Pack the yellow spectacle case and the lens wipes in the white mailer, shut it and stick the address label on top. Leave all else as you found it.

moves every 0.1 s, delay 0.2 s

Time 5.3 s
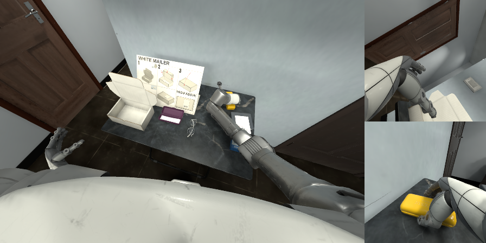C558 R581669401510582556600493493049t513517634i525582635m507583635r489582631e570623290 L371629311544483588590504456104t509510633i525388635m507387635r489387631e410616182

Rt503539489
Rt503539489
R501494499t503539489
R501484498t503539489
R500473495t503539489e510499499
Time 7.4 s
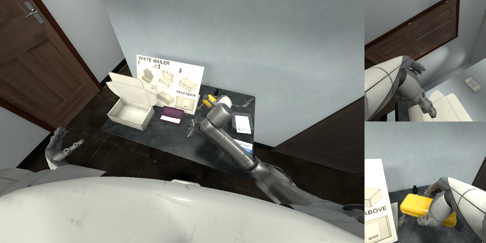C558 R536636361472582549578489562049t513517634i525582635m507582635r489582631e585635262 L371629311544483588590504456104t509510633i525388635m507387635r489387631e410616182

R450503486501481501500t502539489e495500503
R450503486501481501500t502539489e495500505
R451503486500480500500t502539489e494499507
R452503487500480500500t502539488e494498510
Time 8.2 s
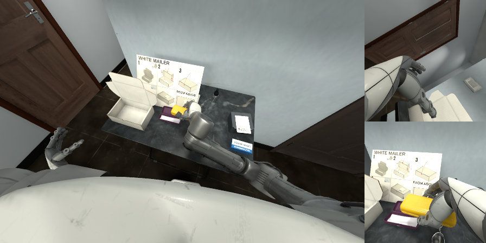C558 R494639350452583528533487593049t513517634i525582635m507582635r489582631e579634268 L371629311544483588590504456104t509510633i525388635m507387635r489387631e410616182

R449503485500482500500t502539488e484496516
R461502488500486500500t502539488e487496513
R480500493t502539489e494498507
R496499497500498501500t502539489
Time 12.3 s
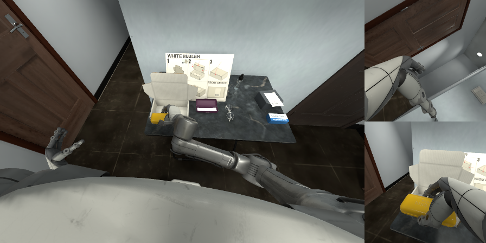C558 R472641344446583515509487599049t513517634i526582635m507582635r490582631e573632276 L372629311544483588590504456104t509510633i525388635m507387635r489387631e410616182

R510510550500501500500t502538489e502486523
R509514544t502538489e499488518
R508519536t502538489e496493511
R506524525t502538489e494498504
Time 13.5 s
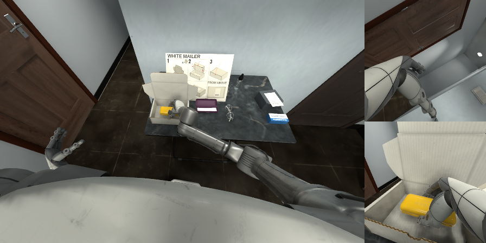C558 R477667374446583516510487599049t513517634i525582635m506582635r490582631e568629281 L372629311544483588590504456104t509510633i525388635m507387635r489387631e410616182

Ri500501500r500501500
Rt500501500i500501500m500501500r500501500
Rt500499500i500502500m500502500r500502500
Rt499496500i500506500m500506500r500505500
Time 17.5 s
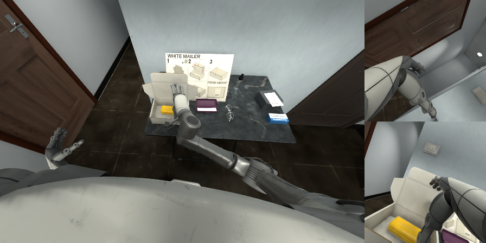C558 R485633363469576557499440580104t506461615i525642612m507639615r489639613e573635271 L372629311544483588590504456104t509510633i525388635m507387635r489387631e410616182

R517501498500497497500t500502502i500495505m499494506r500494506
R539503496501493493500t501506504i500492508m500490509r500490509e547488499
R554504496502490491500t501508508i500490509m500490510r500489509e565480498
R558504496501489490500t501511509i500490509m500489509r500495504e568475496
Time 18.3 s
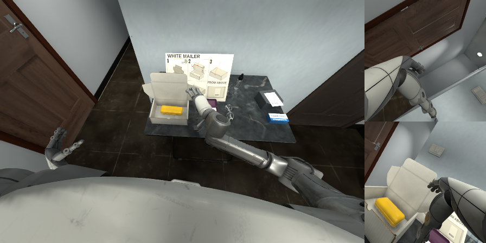C558 R516636361474581553471441576104t507473625i525628626m506626627r489627623e609620267 L371629311544483588590504456104t509510633i525388635m507387635r489387631e409616182

R556505496502489489500t500502500e548459485
R556505495501489490500t500503500e542459483
R556505495501490490500t500503501i500497501m500498500e536461483
R555504496501490490500t500499500i500501500m500501500r500501499
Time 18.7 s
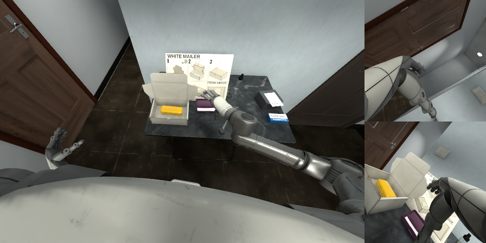C558 R540638359479583551451445568104t507477626i525624628m506625628r489625624e630604261 L371629311544483588590504456104t509510633i525388635m507387635r489387631e409616182

R555505496501490490500t500501500i500501500m500501500r500501500
R555505496501490490500t500501500r500500501
R555505495501490490500m500499500r500499500
R555504495501489490500r500499500
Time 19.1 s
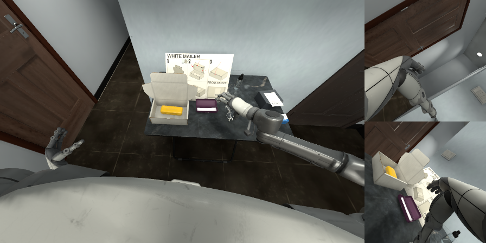C558 R563641357484585550434453558104t507478627i525624628m506625628r489626624e641589253 L371629311544483588590504456104t509510633i525388635m507387635r489387631e409616182

R555504495501489489500
R554504496501490489500
R554504496501490490500
R554505496501490490500
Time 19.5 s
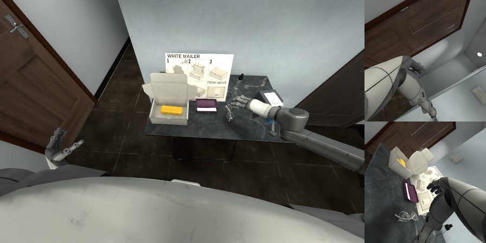C558 R587643356489586550419463546104t507478627i525624628m506624628r489625624e646579247 L371629311544483588590504456104t509510633i525388635m507387635r489387631e409616182

R555505496501490489500
R555504496501490489500
R554504495501490489500
R554505495501490489500
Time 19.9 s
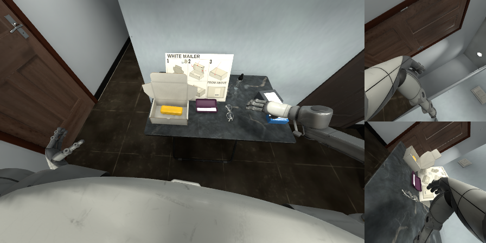C558 R611645354494586551408475532104t507478627i525624628m506624628r489625624e648573246 L371629311544483588590504456104t509510633i525388635m507387635r489387631e409616182

R554505495501490489500
R554505496501491489500
R554505496501491489500
R553505496500490489500
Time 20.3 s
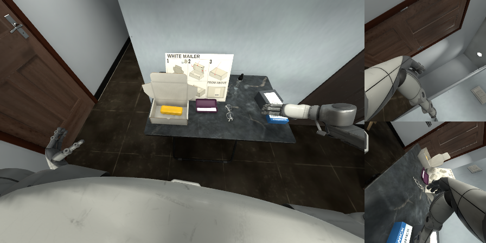C558 R634647352500585552402489517104t507478627i525624628m506624628r489625624e648571248 L371629311544483588590504456104t509510633i525388635m507387635r489387631e409616182

R537503496500493492500
R515501499
hold
hold
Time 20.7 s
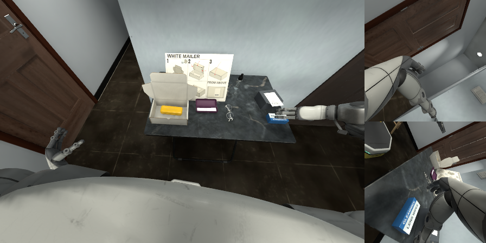C558 R650649351502585553400499507104t507478627i525624628m506624628r489625624e647572252 L371629311544483588590504456104t509510633i525388635m507387635r489387631e409616182

hold
R499499499
hold
R498499499
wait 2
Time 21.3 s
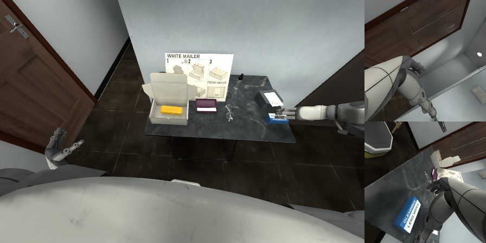C558 R650649351503585553400499507104t507478627i525624628m506624628r489625624e647572253 L371629311544483588590504456104t509510633i525388635m507387635r489387631e409616182

R499511506
R499524513
R498530516500499500500
R499529515
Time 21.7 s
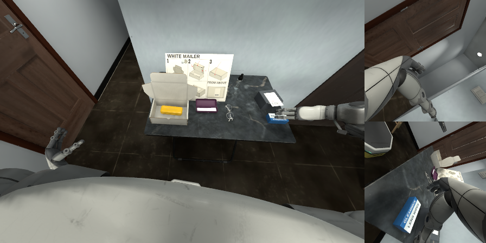C558 R650652353503585553400499507104t507478627i525624628m506624628r489625624e645577257 L371629311544483588590504456104t509510633i525388635m507387635r489387631e409616182

R499525513
R499521510t500501500i500497501m500499501r500498501
R499518507t501505503i500494504m500495504r500495503
R500516507t501508504i500491505m500492505r500492505
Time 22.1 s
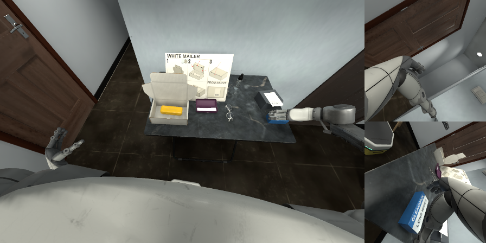C558 R650664359502585553400499506104t507478627i525624628m506624628r489625624e637587267 L371629311544483588590504456104t509510633i525388635m507387635r489387631e409616182

R500510504t501510506i500490506m500490506r500490506
Rt501505503i500493503m500490504r500489504
Rt499489495i500500499m500490502r500490502
Rt499504501i499488504m500499499r500498500
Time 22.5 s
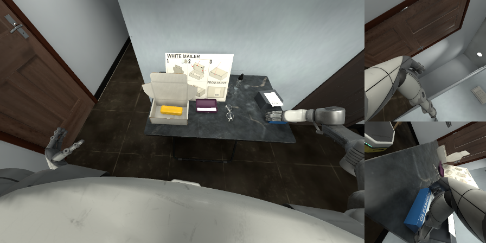C558 R650670361502585553400499506104t508482630i525620632m506614635r489615630e632591272 L371629311544483588590504456104t509510633i525388635m507387635r489387631e409616182

R500501500t499510503i500492502
R500501500500500499500t500518505i501493502m500501500r500501500
Rt500517505m500498501r500498500
Rt499514503i500491503m500497501
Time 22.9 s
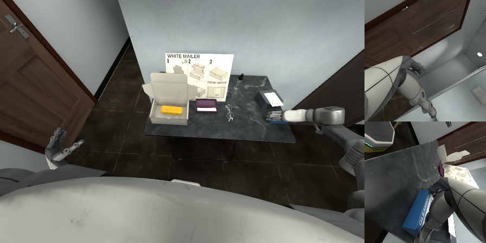C558 R650670361503585553400499506104t507480629i524614634m506611634r489610631e633591272 L371629311544483588590504456104t509510633i525388635m507387635r489387631e409616182

Rt499514503i500488504
Rt499515503m500498500
Rt499514503i500487504
Rt499516503i499486504
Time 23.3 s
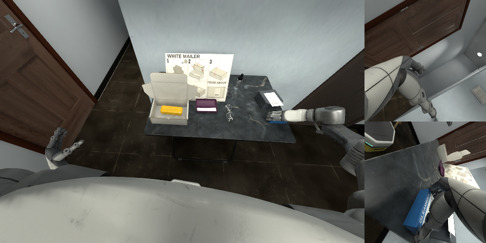C558 R651670361504585553400500507104t508485631i524615634m506608635r489608631e633591272 L371629311544483588590504456104t509510633i525388635m507387635r489387631e409616182

Rt499517503m500499500
Rt499518503i500485504m500498500
R497499499t499519503 L500499501500500501500r500501500
R497491498t498519503i500484504m500497500 L505496506501502508500t500495501i500503501m500502500
R497481497t498519503i499484504m500496500r500496501 L510492512503503514500t500499500i500501500m500501500r500501500
R494468495t498519503i498483505m500494501r500494501 L512490515504504518500t500497501i500502501m500502500r500501500
R487462493t498521503 L512490516503504519500t500501500i500499500m500502500r500502500
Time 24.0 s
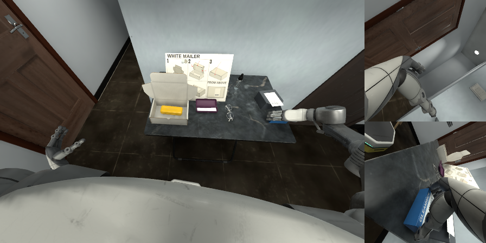C558 R650666361503585553400500506104t508487631i526614634m507608635r489608631e636587269 L374627314547487587588514454101t509507634i525390636m506389635r489388631e407617184

R470471495t498522504i499481505 L512490516503504518500t500497500m500501500
R454486499t498523503i499479505r500497501 L512490516503505518500t500492501i500501500m500501500r500502500
R446497503499500501500t498526503 L513491517503505518500t500500499i500501500m500502500
R445499504t498528504 L513490517503504518500t500499500i500499499r500502500
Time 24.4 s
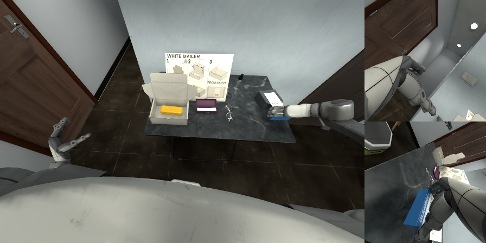C558 R639656360504585553400501507104t508486631i526614634m507607636r489607631e643578260 L380623321555497584578539450096t510503634i525392636m506390635r489390631e402619190

R445499504t498527503i498480504m499493500r500495501 L513489517504504518500t500492501i500501500m500504500
R445499502t498528503i498479505 L513489515504505518500t500501500i500495498m500502500r500502500
R444499502499499501500t498529503m499492500 L513490515503505518500t500503499i500496498
R445498503t498530503i499478505m500491500r500494501 L513490516503504519500t499504499i501495498m500501500r500502500
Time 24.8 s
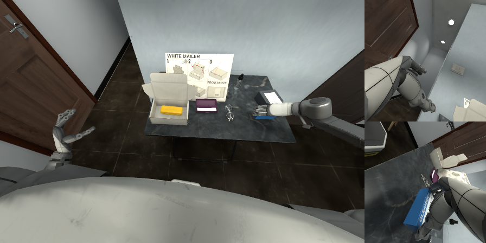C558 R616656361504586552400501507104t509488632i525614634m507608636r489608632e644576260 L386620328559508580561561449087t510499635i524398638m506394635r489392631e395619195

R446497503499500501500t498529503 L513490516503504519500i501496498
R446497503t498528503 L514489516504504518500t500499500m500502500r500502500
R445496502t498530503 L514489515504504518500i500495498
R446495502499500500500t498530503 L514489515503504518500t500495500i500494498m500502500r500502500
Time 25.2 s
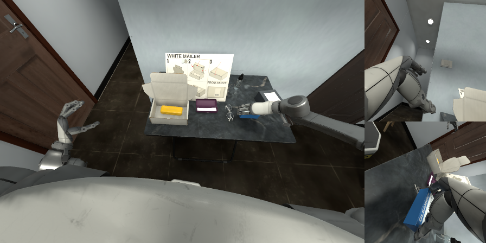C558 R593656363504586550400500507104t508487632i525615634m507608636r489608632e642575266 L392616335560522577538577449091t510503634i525397637m506395635r489394631e388619201

R446494501t498531503 L514489516503505518500t500482501i500501500m500505500
R445493501498500501500t498531503 L514489516503505518500t500499500i500494498m500502500r500502500
R446491500t498530503 L514489516503504518500i500496498
R446489500498500501500t498530503 L515489515503504519500t499507499i501498497m501500500r500502500
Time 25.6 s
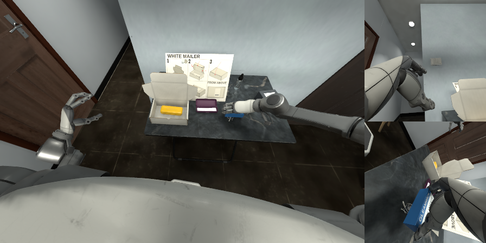C558 R570654364504587549400500508104t508487632i525615634m507608635r489608632e638570279 L399612342557534575513586451077t511492635i524399638m506399635r489396631e380616209

R447487499t498530503 L515489515504504519500t500498500i501495499m500502500
R447486499498500500500t498530503 L515489515504504518500t500486501i500498500m500505500
R447486497498500500500t498530503m499491501 L515489515503504518500t500499500i500497499m500501500r500501500
R446487496498500500500t498530503 L515489515503505518500i500503499m499500500r500502500
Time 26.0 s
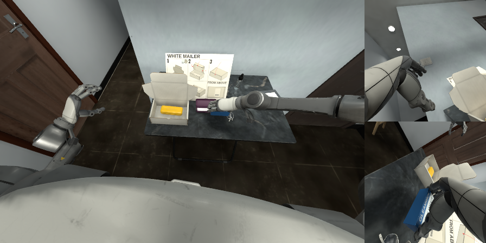C558 R547650364504588547400500509104t508487632i525615634m507608635r489608632e627557297 L405609349551545574486588456081t511494635i525394637m507401635r489398631e371612217

R447488495498500500500t498530503 L515489515503505518500t499506499i500506499m500499500
R447490495498500500500t498530503 L516489515503504519500t500495500i500499500m500503500r500502500
R448492496498500500500t498530503 L516489515503504519500t501482500i500504502m500506500r500502500
R448494496t498530503 L515489513503504517500t500501499i500502499m500501500
